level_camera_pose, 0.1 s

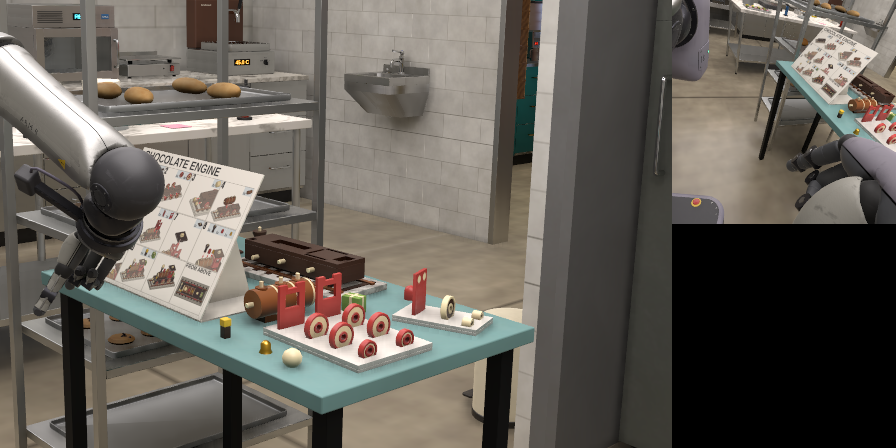R -293 329 1070, -54 84 3, 7 2 100, 61, tips 13 -11 103, 13 89 104, 5 37 62, -8 33 56. Base. Camera 615, 1 22 97, 100 -2 0
R427582517446584503507502600061t500500500i500500500m500500500r500500500 B500500500

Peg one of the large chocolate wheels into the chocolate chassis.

R420589517425564482507534594061m500500501
